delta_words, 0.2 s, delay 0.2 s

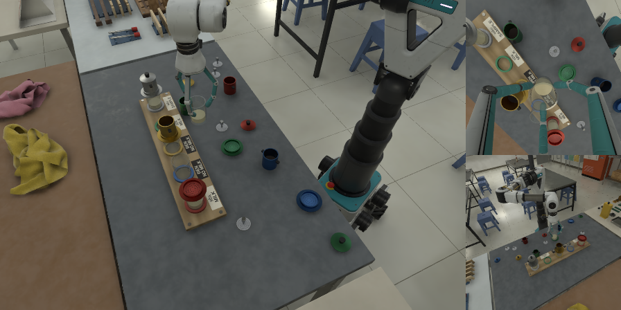R -123 667 726, 0 100 0, 74 -1 -67, 51, tips 0 -32 199, 28 16 199, -28 16 199. Base. Camera 860, -1 78 62, 100 2 0

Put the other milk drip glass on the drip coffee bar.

R left 100 down 14 away 60 ccw 1 close 14t500509498i487493497m513493497 B500500500
